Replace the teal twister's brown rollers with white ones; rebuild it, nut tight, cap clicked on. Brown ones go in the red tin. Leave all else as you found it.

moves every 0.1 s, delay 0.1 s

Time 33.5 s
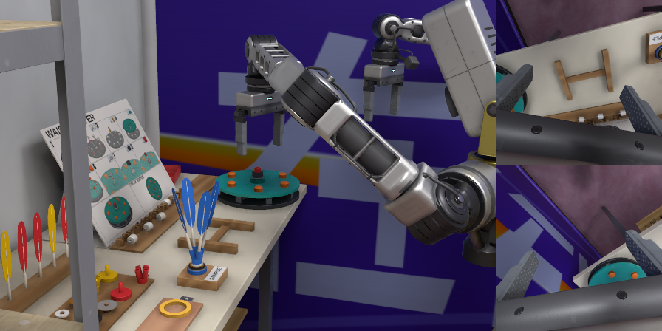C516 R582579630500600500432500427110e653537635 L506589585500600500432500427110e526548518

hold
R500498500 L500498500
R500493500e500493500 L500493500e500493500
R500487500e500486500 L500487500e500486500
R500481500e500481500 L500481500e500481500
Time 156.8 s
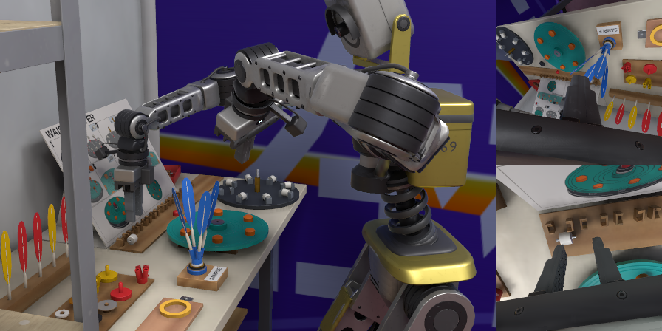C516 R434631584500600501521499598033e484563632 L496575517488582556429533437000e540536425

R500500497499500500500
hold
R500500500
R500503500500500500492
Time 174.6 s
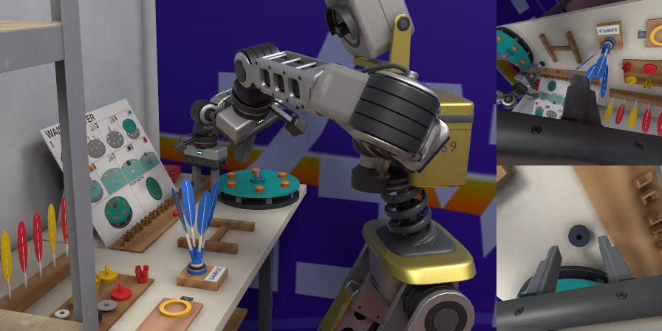C516 R472635645500600500417500556047e534560675 L496575517488582556429533437000e540536425

R500511500500503500500
R500521500500505500500
R500523500500504500500
R500519500
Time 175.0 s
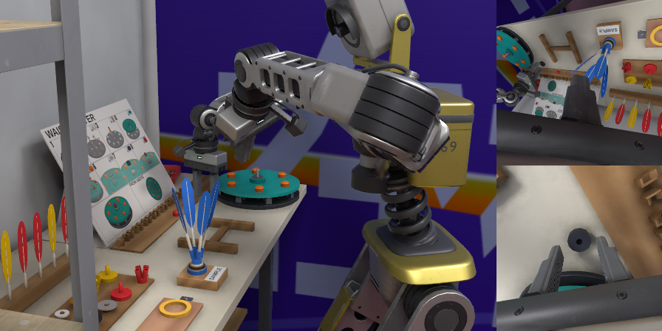C516 R472641645500600500420500560042e532562674 L496575517488582556429533437000e540536425

R500510500
R500503500
hold
R500500500500500500460
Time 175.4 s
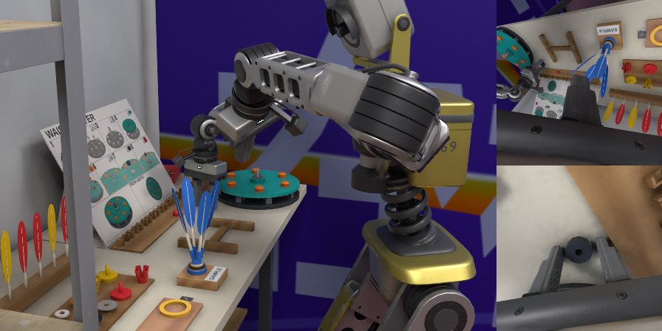C516 R472645645500600500421500561042e531562674 L496575517488582556429533437000e540536425

R500500500500500500460
R500500500500500500470
hold
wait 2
R501487500500499500500
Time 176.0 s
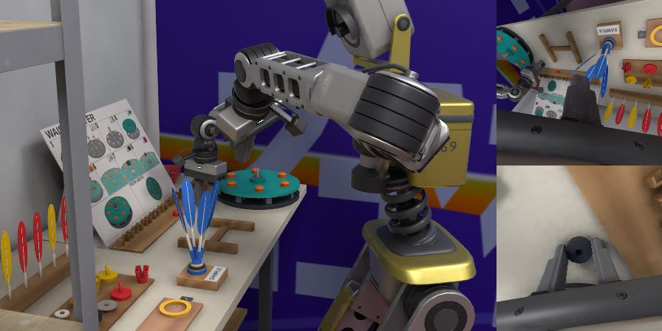C516 R472645645500600500421500561030e531562674 L496575517488582556429533437000e540536425

R503474501500495500500
R512466502500480500500
R522465505500464500500
R529468512500455500500
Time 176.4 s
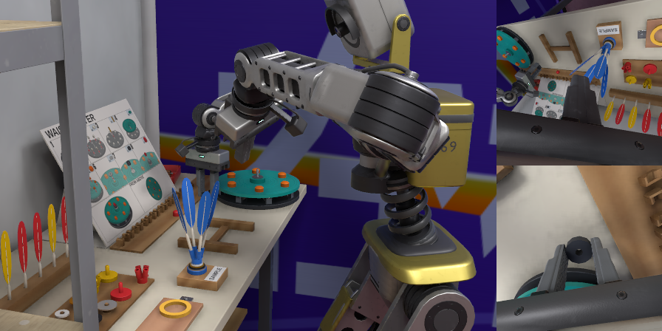C516 R475634645500600500410500543030e540560676 L496575517488582556429533437000e540536425

R532475518500451500500e543501504 Le500500500
R535482524500450499500e547504502
R537487530500450499500e549504498
R538492537500451499500e549504494
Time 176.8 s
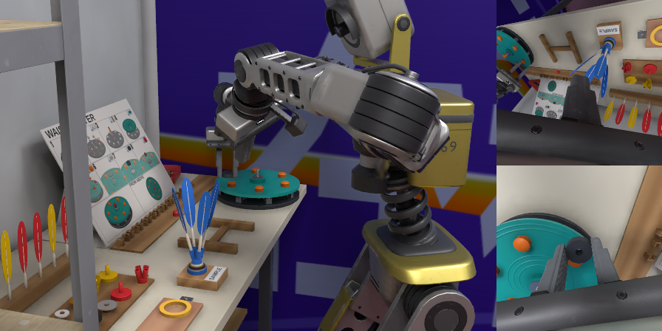C516 R490623654500600500404500471030e561561677 L496575518488582556429533437000e540536425

R536497540500453500500
R530500536500462500500
R523501528501472500500
R513501515501484499500
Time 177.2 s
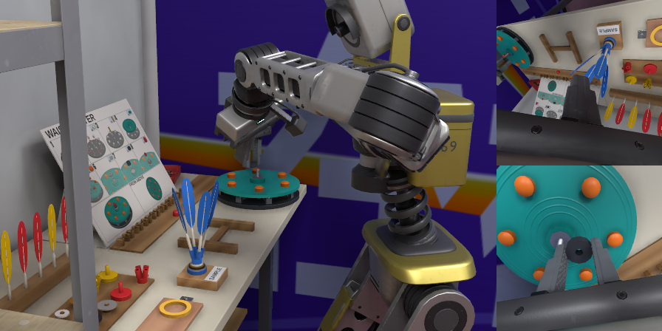C516 R505622670500600499439499421030e578561673 L496575518488582556429533437000e540536425

hold
hold
R499500500
R500501500
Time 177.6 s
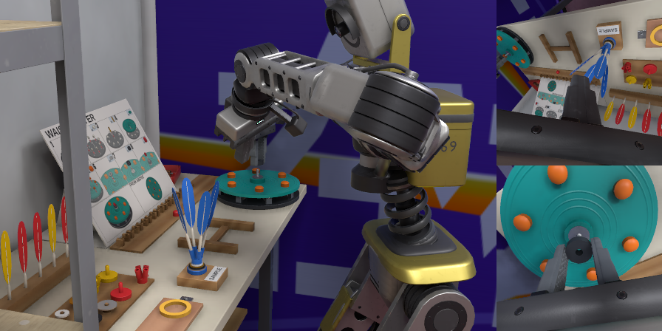C516 R507622672500600500446500416030e578560673 L496575517488582556429533437000e540536425

R500505500
R499510500
R499510501
R500507500
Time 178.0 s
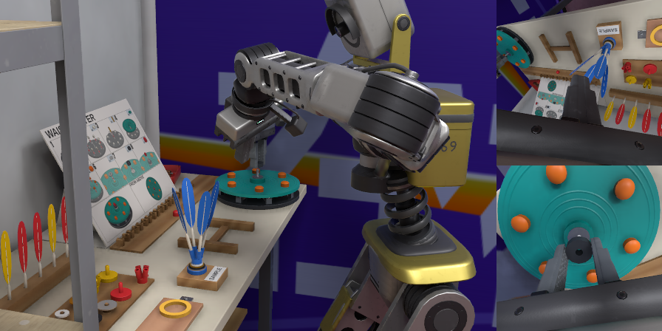C516 R506625672501600500446500416030e578560673 L496575517488582556429533437000e540536425

R500503500
hold
hold
R500504500
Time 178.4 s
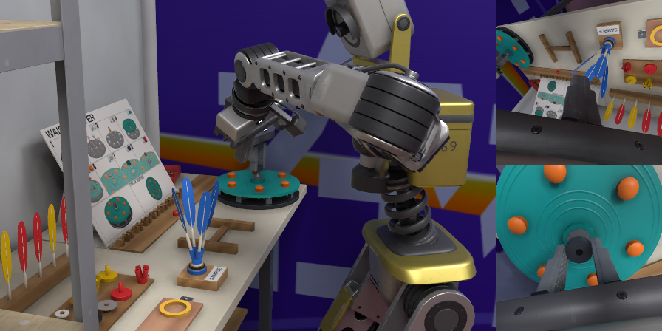C516 R506626673500600500446500416030e577560673 L496575517488582556429533437000e540536425

R500508500e500504500
R500509500
R500508500500504501500
R500505500500523500500
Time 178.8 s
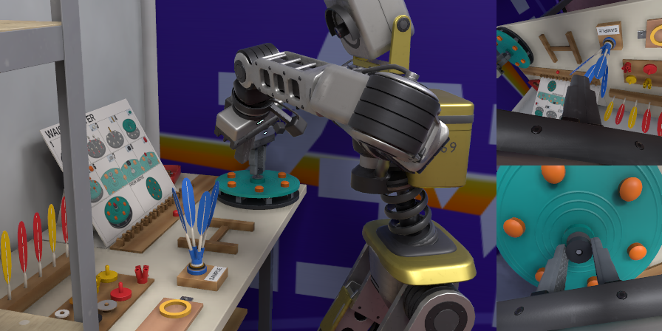C516 R506629673500600500445500416030e577561673 L496575518488582556429533437000e540536425

R500502500500543500500e499501500
R500501500500553500500
R500501500500556500500e499503500
R499501500500556500500e502507499
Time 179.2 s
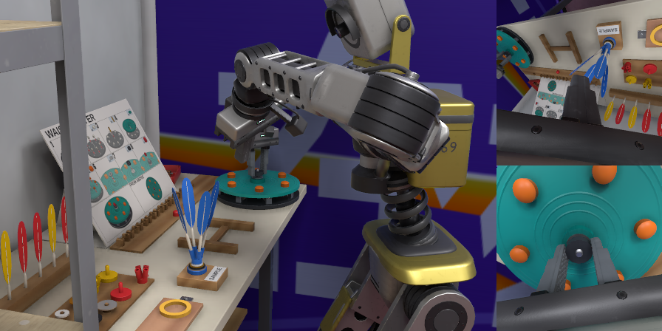C516 R507630673500600500406500465030e577561673 L496575517488582556429533437000e540536425

R499501500500556500500
R499501500500555500500
R499501500500555500500e501503500
R499501500500556500500
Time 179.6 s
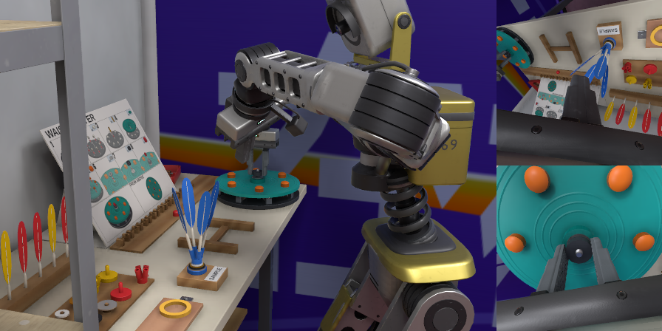C516 R507630673500600500411500546030e578563673 L496575517488582556429533437000e540536425

R499501500500556500500e500503500
R499501500500555500500e500503500
R499501500500555500500e501506499
R499501500500555500500
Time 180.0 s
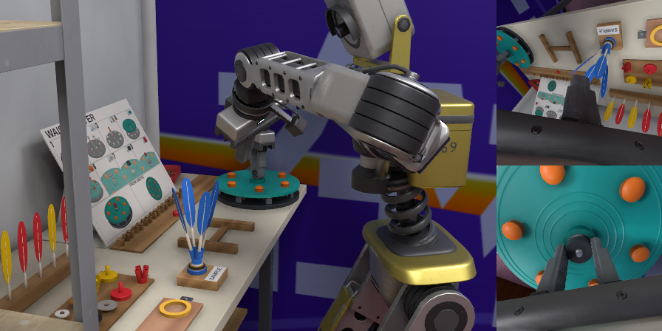C516 R507630672500600500474500597030e578565672 L496575517488582556429533437000e540536425

R499501500500556500500e499502500
R499501500500556500500
R499501500500555500500e499503500
R499501500500555500500e500504500
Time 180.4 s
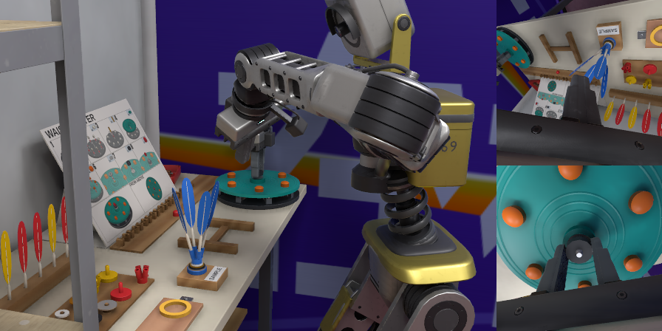C516 R507630672500600500554500584030e578566672 L496575517488582556429533437000e540536425

R499501500500556500500e500507499
R499501500500556500500
R499501500500555500500e498502500
R499501500500555500500
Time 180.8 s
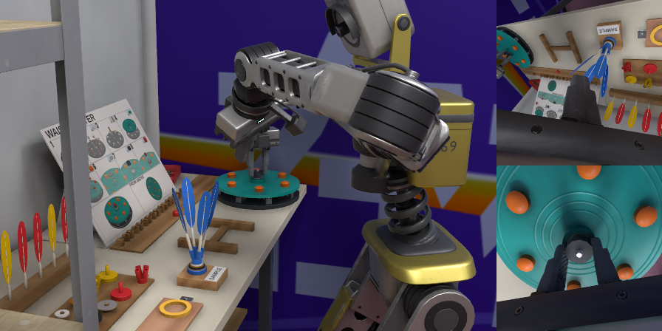C516 R507630672500600500599500516030e578567672 L496575517488582556429533437000e540536425

R499501500500556500500e500506499
R499501500500555500500
R499501500500551500500e498504500
R500501500500532500500
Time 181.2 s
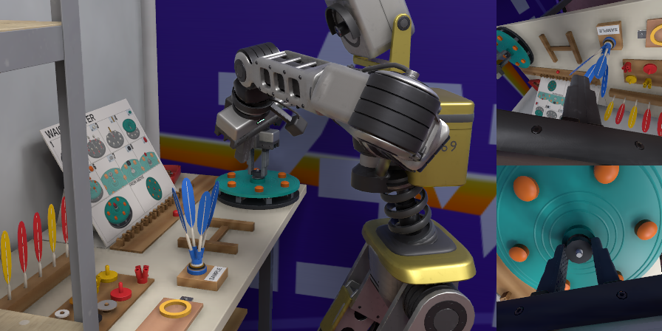C516 R506630672500600500579500439030e578569672 L496575517488582556429533437000e540536425

R500501500500512500500
hold
hold
R499501500500500500510
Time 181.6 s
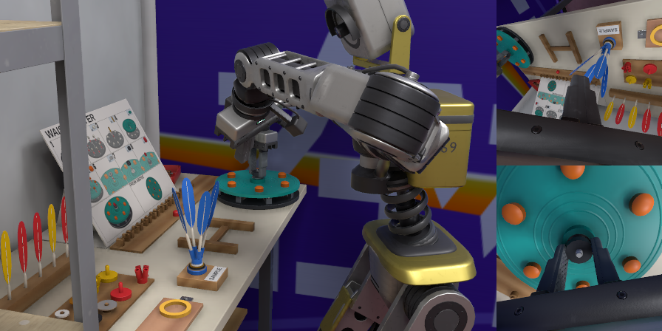C516 R506630672500600500565500424030e578570672 L496575517488582556429533437000e540536425

R499501500500500500508
hold
hold
R501500500500496500500
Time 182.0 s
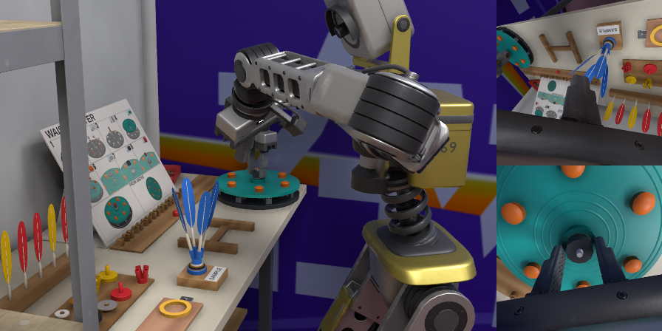C516 R506630672500600500565500424038e578570672 L496575517488582556429533437000e540536425

R501500500500478500500
R500500500500459500500e499499500
R499500500500450500500
R500500500500448500500e498495501
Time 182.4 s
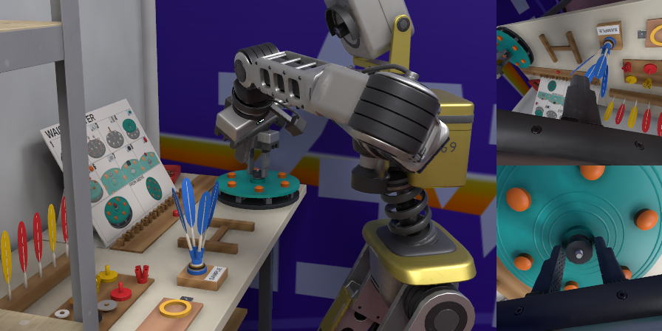C516 R506630672500600500590500457038e578568672 L496575517488582556429533437000e540536425

R500500500500448500500e498496501
R500500500500448500500
R500500500500448500500e501498500
R500500500500448500500
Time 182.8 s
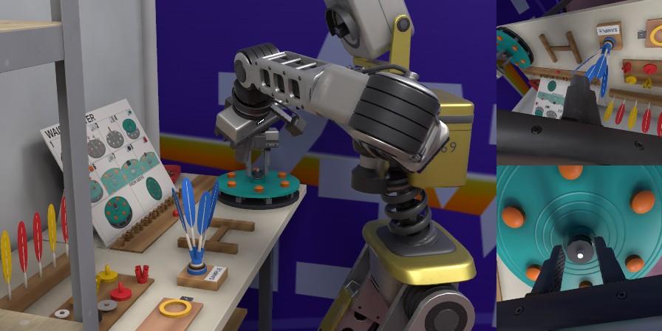C516 R506630672500600500594500534038e578567672 L496575517488582556429533437000e540536425

R500500500500448500500e501498500
R500500500500448500500
R500500500500448500500e499496501
R500500500500448500500
